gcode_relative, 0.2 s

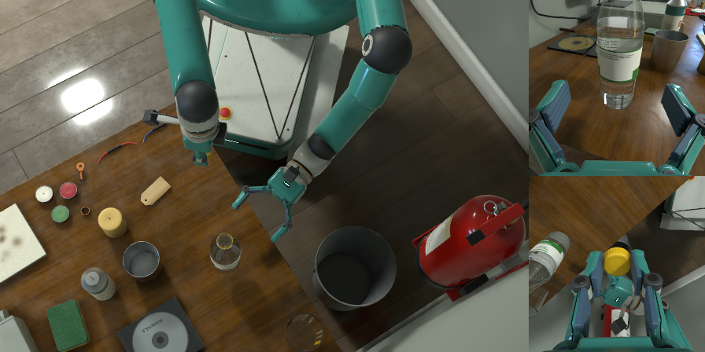R 609 -13 231, 0 0 -100, -100 -7 0, 31. L 697 114 92, 88 -46 -9, -47 -88 0, 96. Camera 1059 163 1531, -31 -3 -95, -23 97 4

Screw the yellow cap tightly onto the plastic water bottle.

T1 G91 G1 X-1.1 Y-4.1 Z17.0 A0.0 B0.0 C9.1 S0.2
T2 G91 G1 X2.5 Y-4.1 Z-0.6
